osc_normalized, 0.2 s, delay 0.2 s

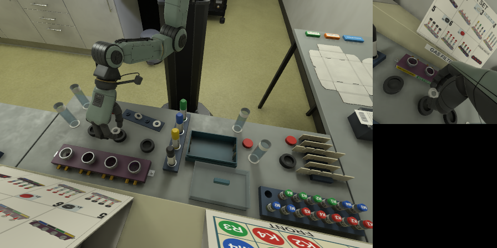R 543 -293 84, -1 1 -100, 91 -42 -1, 27, tips 20 32 148, 30 78 149, 8 78 149, -14 50 69. Base. Camera 908 -61 622, -57 5 -82, 7 100 2

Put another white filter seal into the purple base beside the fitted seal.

[0.180, -0.198, 0.001, -0.007, -0.002, 0.003, 0.79, 0.000, 0.000, 0.000, 0.000, 0.000, 0.000, 0.000, 0.000, 0.000, 0.000, 0.000, 0.000, 0.000, 0.000, 0.000]
